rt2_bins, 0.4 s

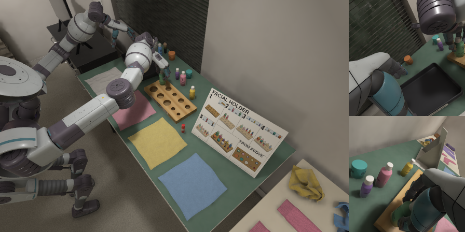R 873 196 106, 0 0 -100, 42 -91 0, 35, tips 22 28 153, 30 83 155, 6 84 154. L 710 459 241, 0 0 -100, -100 0 0, 119, tips 22 14 152, 30 -130 154, 6 -130 154. Base. Camera 506 -806 1054, 25 55 -80, 91 -42 -1

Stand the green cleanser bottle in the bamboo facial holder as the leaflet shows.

0 128 128 120 128 128 128 212 128 128 128 128 128 128 128 128 128 128 128 128 128 128 128 0 128 128 128 128 128 128 128 128 128 128 128 128
